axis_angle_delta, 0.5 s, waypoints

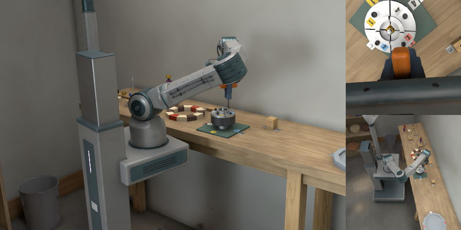R 458 -45 144, -1 1 -100, 44 90 0, 17. Base. Camera -892 -1448 720, 57 76 -32, 79 -61 -4

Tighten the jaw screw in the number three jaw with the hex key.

position: 0.2 0.2 -0.1; rotation: -0.01 0.00 -1.00 62.5; gripper: 0.0
